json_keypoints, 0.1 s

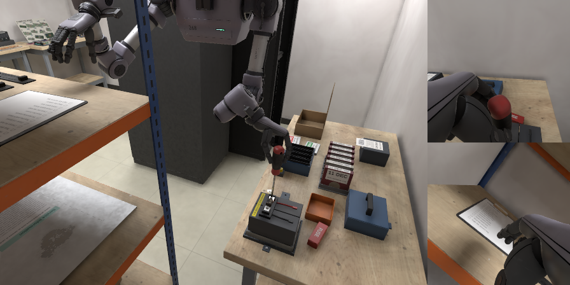R 536 -223 543, 26 -2 -97, 96 5 26, 96, tips 15 -12 123, 26 105 124, 5 106 125, -16 106 122, -40 102 103. L 433 392 276, 43 25 -87, 46 -89 -2, 24, tips 16 -26 124, 22 -66 125, 5 -65 125, -12 -43 56, -28 -41 51. Base. Camera 1144 476 755, -79 -33 -52, -39 92 0
{"right": {"points": [505.0, -221.6, 658.8, 480.1, -226.6, 528.0, 592.0, -220.3, 557.8], "thumb": [15.0, -12.0, 123.1], "index": [25.9, 105.4, 124.4], "middle": [5.0, 106.3, 125.3], "ring": [-16.1, 106.2, 121.7], "little": [-39.7, 102.0, 103.2]}, "left": {"points": [382.1, 362.4, 380.5, 443.6, 372.2, 275.5, 423.2, 411.4, 276.6], "thumb": [15.6, -26.5, 123.9], "index": [22.2, -66.2, 125.4], "middle": [5.0, -65.3, 125.4], "ring": [-11.8, -43.2, 55.8], "little": [-27.9, -40.8, 50.9]}, "base": [0.0, 0.0, 0.000]}

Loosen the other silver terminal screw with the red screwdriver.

{"right": {"points": [505.0, -221.9, 658.9, 480.0, -226.8, 528.0, 591.9, -220.5, 557.8]}, "left": {"points": [390.9, 349.9, 382.6, 443.0, 379.2, 277.4, 424.1, 401.7, 278.5], "thumb": [19.6, -63.3, 107.9], "index": [20.2, -45.1, 117.5], "middle": [5.0, -47.1, 117.7], "ring": [-11.7, -43.2, 55.8], "little": [-27.7, -40.8, 50.4]}, "base": [-0.1, 0.0, 0.000]}
